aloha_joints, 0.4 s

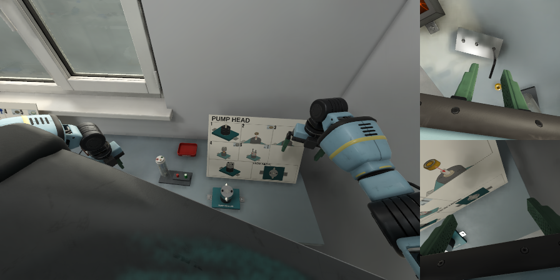R joints 68 8 -47 53 43 -97 29, 583 -147 205, 1 0 -100, 0 -100 0, 110. L joints 44 89 -74 107 72 -56 -83, 279 527 128, 2 5 -100, 95 -31 1, 36. Torso joints 518. Base. Head 22 48. Camera 83 29 721, 62 25 -74, 37 -93 0
[0.771, 1.547, -1.285, 1.867, 1.263, -0.971, -1.453, 0.33, 1.179, 0.145, -0.818, 0.918, 0.752, -1.700, 0.512, 1.00, 0.518, 0.000, 0.000, 0.000, 0.384, 0.839]

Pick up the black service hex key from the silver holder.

[0.721, 1.435, -1.311, 1.725, 1.221, -0.893, -1.496, 0.22, 1.179, 0.146, -0.817, 0.921, 0.753, -1.701, 0.513, 1.00, 0.518, 0.000, 0.000, 0.000, 0.385, 0.839]
